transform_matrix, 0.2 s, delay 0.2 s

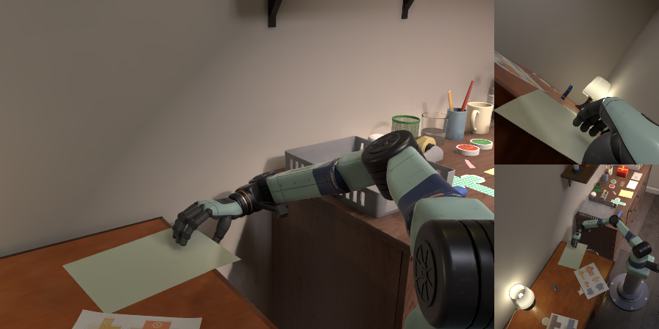R 627 66 747, -11 70 -70, -11 69 71, 61, tips 15 8 125, 21 84 125, 4 84 125, -13 84 122, -28 85 109. Camera -248 457 1278, 81 -49 -34, -52 -85 -1
matrix: -0.988 -0.110 -0.108 0.627 -0.154 0.694 0.703 0.066 -0.002 0.712 -0.702 0.747; gripper: 0.061; thumb: 0.015 0.008 0.125; index: 0.021 0.084 0.125; middle: 0.004 0.084 0.125; ring: -0.013 0.084 0.122; little: -0.028 0.085 0.109

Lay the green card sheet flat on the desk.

matrix: -0.988 -0.107 -0.112 0.627 -0.155 0.676 0.720 0.063 -0.001 0.729 -0.685 0.761; gripper: 0.043; thumb: 0.015 0.018 0.125; index: 0.021 0.074 0.125; middle: 0.004 0.076 0.125; ring: -0.013 0.075 0.122; little: -0.028 0.077 0.109
